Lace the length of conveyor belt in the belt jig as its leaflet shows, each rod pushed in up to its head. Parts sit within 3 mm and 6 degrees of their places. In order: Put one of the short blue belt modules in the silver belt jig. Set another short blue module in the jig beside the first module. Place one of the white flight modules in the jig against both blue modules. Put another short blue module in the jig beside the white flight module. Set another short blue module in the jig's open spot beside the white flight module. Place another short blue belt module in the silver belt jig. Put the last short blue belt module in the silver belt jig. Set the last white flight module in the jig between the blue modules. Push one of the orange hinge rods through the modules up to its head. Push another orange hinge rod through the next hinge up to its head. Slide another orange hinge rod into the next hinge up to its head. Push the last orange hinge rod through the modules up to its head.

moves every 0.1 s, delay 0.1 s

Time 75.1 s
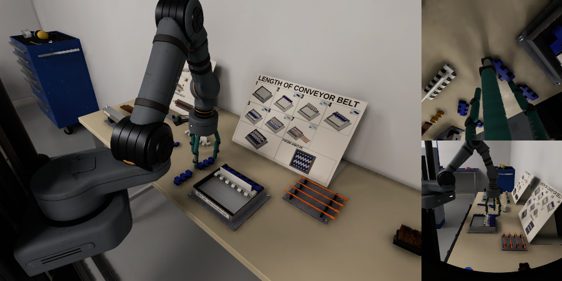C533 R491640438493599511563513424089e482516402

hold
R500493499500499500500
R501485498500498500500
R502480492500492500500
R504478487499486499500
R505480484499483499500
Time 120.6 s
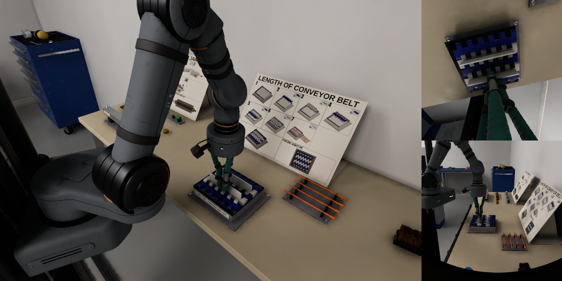C533 R510627386500600501597501474008e486507358

R500502501499500499500
R500501500
R500501500
hold
hold
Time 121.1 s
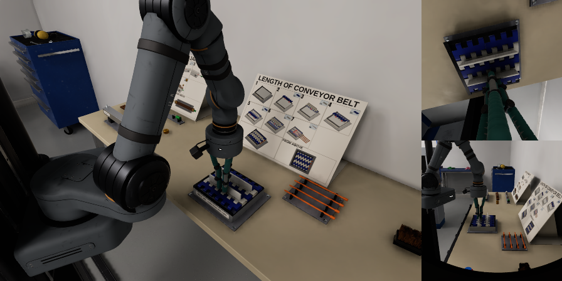C533 R510629387501600500597499474008e486507359

R500500500500500500512
hold
hold
hold
hold
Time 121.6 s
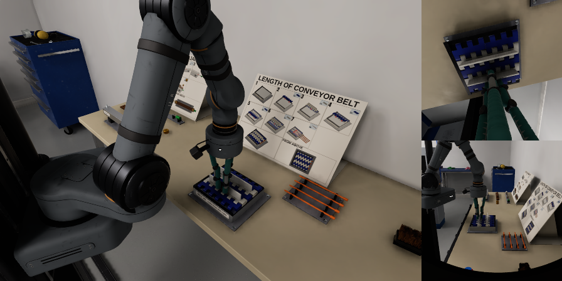C533 R510629387501600500597499474017e486507359

hold
R500493500
R501486500
R502478500
R505473499
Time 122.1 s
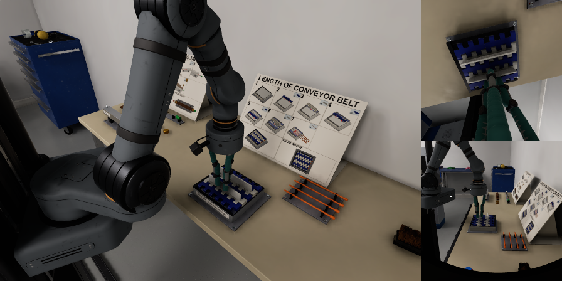C533 R510625387501600500597499474021e484506358

R513475497
R523481496499500500503
R535493495
R544503493
R547511492
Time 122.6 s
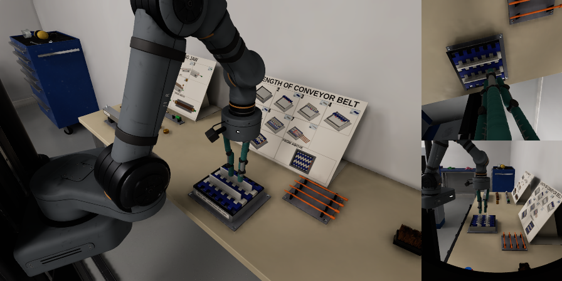C533 R522615384500600500597499474024e485504353

R548514492
R548515492
R548515492
R548515492
R548515493500500499500
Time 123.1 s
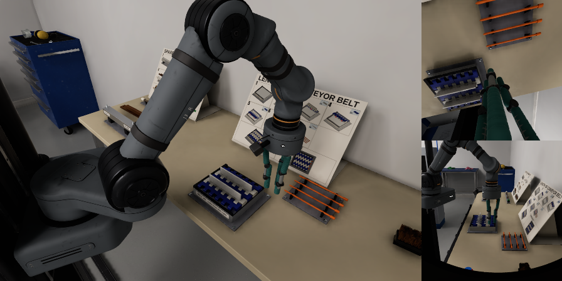C533 R548623379500600499597500474024e503514356

R547514493
R545514493
R537512494
R528509496
R518505498
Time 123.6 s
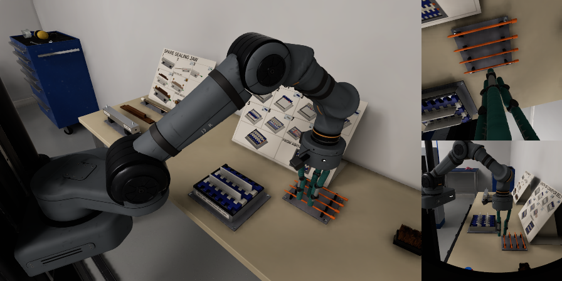C533 R571630374499600499597501474024e520528357

R511503499
hold
hold
hold
hold
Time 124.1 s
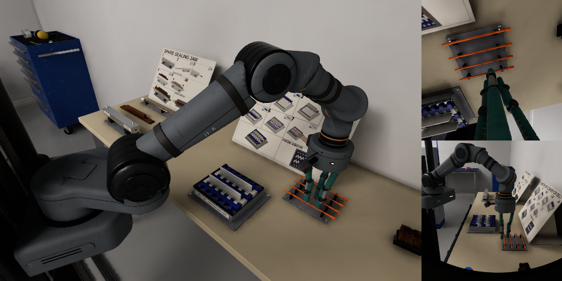C533 R575631374500600499597500474024e523532358

hold
R501504499
R502509499
R503513499
R502514499
R501511500
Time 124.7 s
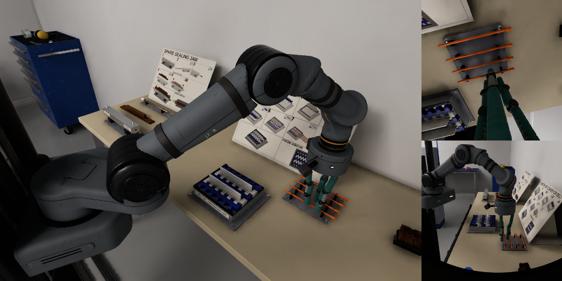C533 R575635373500600499597500474024e524534358

R500506500
R500502500
hold
hold
R500500500501500500476
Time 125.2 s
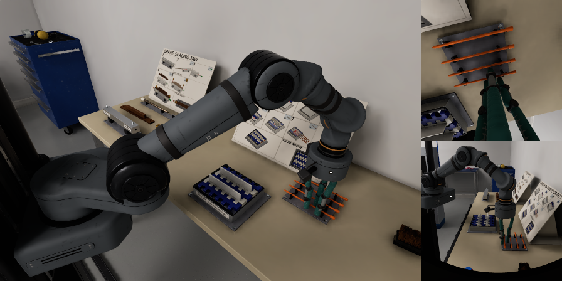C533 R576638373500600499597499474024e525536358

hold
hold
hold
hold
hold
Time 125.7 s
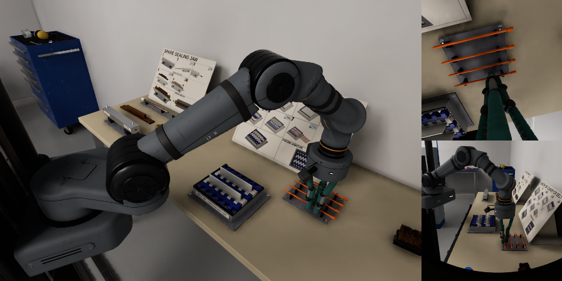C533 R576638373501600500597500474011e525536357

hold
hold
hold
hold
R500495500
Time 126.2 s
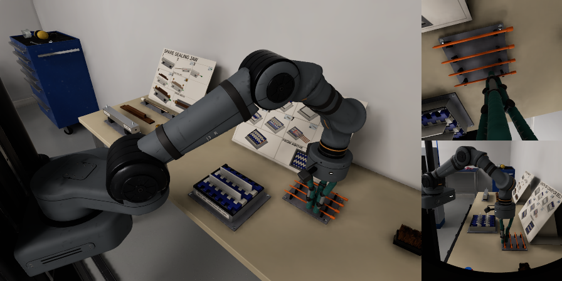C533 R576638373500600500597500474009e525536357

R498490499
R493489496
R486491491
R475494484500500501500
R466497477
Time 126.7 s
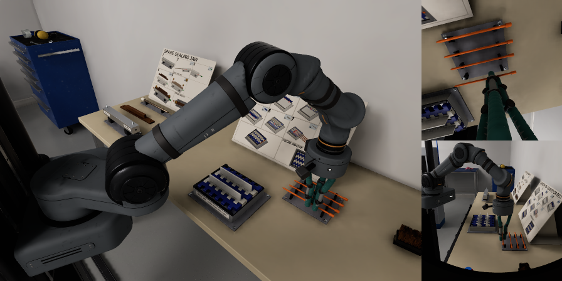C533 R573634371501600500597499474009e522531356

R460499474e477478477
R459501473
R460502474
R462502476
R469502480
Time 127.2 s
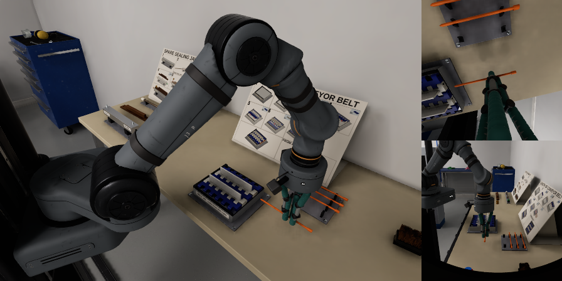C533 R552633358501600500597499474009e510519344

R477501485
R485501491
R492501495
R497500498
hold
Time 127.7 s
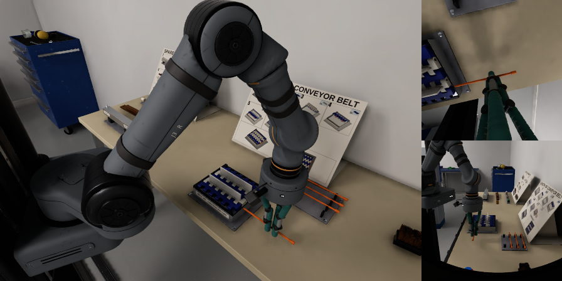C533 R541634352500600500597500474009e503514339

hold
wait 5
R500499501
R497499503
R495500505
R492500507
